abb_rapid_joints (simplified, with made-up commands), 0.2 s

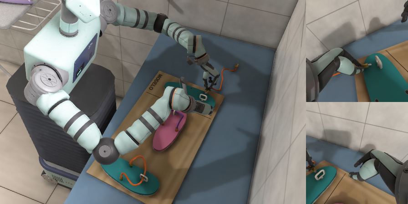R joints 74 35 -40 93 67 -80 99, 639 3 914, 4 57 -82, 100 -7 0, 11, tips 13 23 104, 13 56 106, 5 37 62. L joints 55 51 -29 102 71 -78 80, 624 172 854, 5 -40 -91, -100 -7 -3, 0, tips 14 -32 105, 14 -47 106, 5 -37 55. Torso joints 153. Base. Camera 683 -774 1874, -20 60 -78, 94 35 3
T_ROB_R: MoveAbsJ [73.8,34.9,-40.4,93.1,67.3,-79.6,99.4], v10, fine, tool0;
T_ROB_R: g_MoveTo 11.0;
T_ROB_R: Set_thumb [12.7,22.8,104.4];
T_ROB_R: Set_index [12.6,55.9,105.7];
T_ROB_R: Set_middle [5.2,36.9,62.1];
T_ROB_L: MoveAbsJ [55.2,51.5,-29.5,101.8,71.4,-78.4,80.2], v10, fine, tool0;
T_ROB_L: g_MoveTo 0.0;
T_ROB_L: Set_thumb [14.0,-31.9,104.8];
T_ROB_L: Set_index [13.6,-46.7,106.4];
T_ROB_L: Set_middle [5.4,-37.2,55.3];
Set_torso [152.7];
Set_base [0.0,0.0,0.0];

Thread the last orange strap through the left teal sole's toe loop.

T_ROB_R: Set_thumb [12.7,22.5,104.2];
T_ROB_R: Set_index [12.4,56.3,105.7];
T_ROB_R: Set_middle [5.2,37.0,62.2];
T_ROB_L: MoveAbsJ [55.7,50.3,-31.2,104.8,65.8,-82.7,88.6], v60, fine, tool0;
T_ROB_L: Set_thumb [12.8,-41.0,101.7];
T_ROB_L: Set_index [15.3,-32.8,101.4];
T_ROB_L: Set_middle [5.4,-37.2,55.5];
